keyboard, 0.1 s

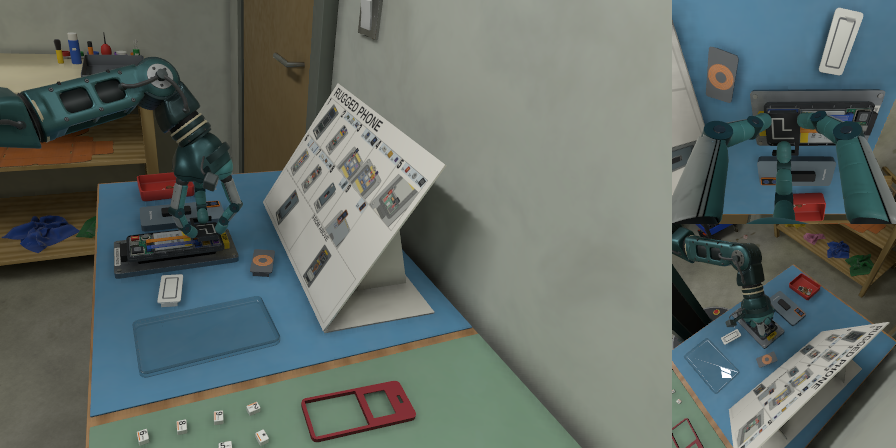R -189 433 725, 0 100 -1, -99 1 15, 37, tips 0 -26 153, 24 14 153, -23 13 153. Base. Camera 498, 5 49 87, 100 -9 0

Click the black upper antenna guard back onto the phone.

> d1 f5 x15
